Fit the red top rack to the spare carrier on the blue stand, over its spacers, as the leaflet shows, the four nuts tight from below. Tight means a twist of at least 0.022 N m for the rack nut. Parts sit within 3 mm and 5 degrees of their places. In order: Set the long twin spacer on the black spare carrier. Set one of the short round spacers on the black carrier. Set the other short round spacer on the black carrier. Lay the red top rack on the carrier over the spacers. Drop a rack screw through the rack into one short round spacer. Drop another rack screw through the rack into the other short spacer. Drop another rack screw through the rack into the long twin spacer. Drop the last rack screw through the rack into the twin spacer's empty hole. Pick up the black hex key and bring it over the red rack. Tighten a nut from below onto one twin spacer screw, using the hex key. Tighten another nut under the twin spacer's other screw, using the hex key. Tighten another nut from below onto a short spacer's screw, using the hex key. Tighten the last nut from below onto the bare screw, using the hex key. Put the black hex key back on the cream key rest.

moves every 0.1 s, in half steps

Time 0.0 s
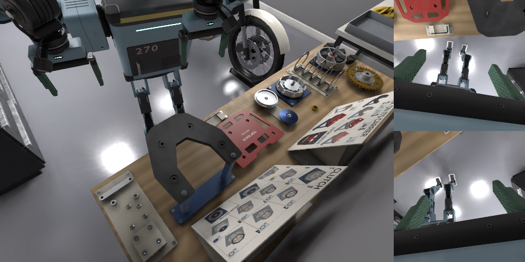C556 R422607358500600499407499463110e356551398 L510597381500600501407500463110e562558434

hold
R500492500 L498492502e505510491
R498474502498500498500e499472510 L499472504498500498500e507520479
R499454504e501452518 L499454504e503514477
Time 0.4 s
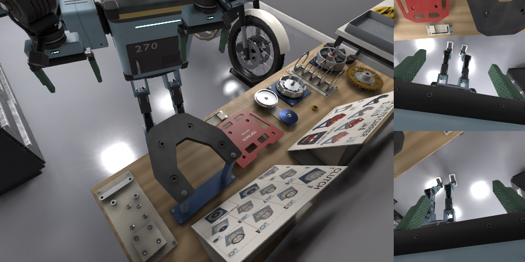C556 R422603358500600498407499463110e356548399 L509593381501600499407501463110e563560432

R499446504498500500500e505444520 L499446504498500500500e493504483
R498448502498500500500e507446517 L498448502e488502486
R500456500e508450513 L500456500e484502488
R502472498502500500500e511456506 L501472496e483504492
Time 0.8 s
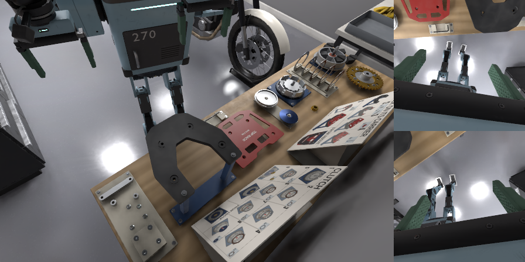C556 R422592359500600497407499463110e357536404 L509581382501600499407500463110e561560429

R503492493504500501500e514464498 L503494493504500501500e484506500
R503506493 L503510492
R501508496
hold
